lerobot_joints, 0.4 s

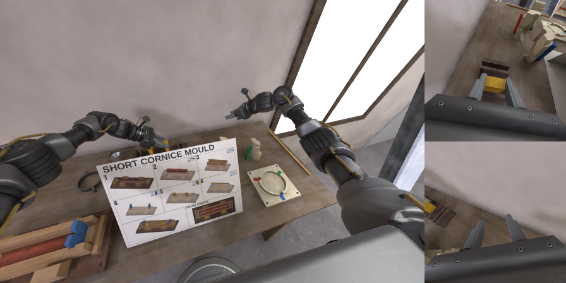R joints 62 33 -34 65 -65 -14 -127, 758 -268 148, 60 52 -62, 66 -75 1, 46. L joints 81 21 -92 51 -48 37 -136, 688 94 78, 6 -78 -63, -100 -7 0, 38. Torso joints 739. Base. Camera 130 -19 589, 70 -16 -70, -23 -97 0
{"right_j1.pos": 62.4, "right_j2.pos": 33.1, "right_j3.pos": -33.8, "right_j4.pos": 64.8, "right_j5.pos": -65.0, "right_j6.pos": -14.4, "right_j7.pos": -126.7, "right_grip.pos": 42, "left_j1.pos": 80.7, "left_j2.pos": 21.3, "left_j3.pos": -91.8, "left_j4.pos": 51.2, "left_j5.pos": -47.5, "left_j6.pos": 37.3, "left_j7.pos": -135.7, "left_grip.pos": 35, "t1.pos": 738.9, "forward.pos": 0.0, "left.pos": 0.0, "turn_left.pos": 0.0}

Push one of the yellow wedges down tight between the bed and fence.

{"right_j1.pos": 62.3, "right_j2.pos": 33.1, "right_j3.pos": -33.7, "right_j4.pos": 64.8, "right_j5.pos": -65.0, "right_j6.pos": -14.4, "right_j7.pos": -126.7, "right_grip.pos": 42, "left_j1.pos": 82.4, "left_j2.pos": 22.3, "left_j3.pos": -90.9, "left_j4.pos": 53.4, "left_j5.pos": -48.8, "left_j6.pos": 36.7, "left_j7.pos": -134.2, "left_grip.pos": 26, "t1.pos": 739.0, "forward.pos": 0.0, "left.pos": 0.0, "turn_left.pos": 0.0}
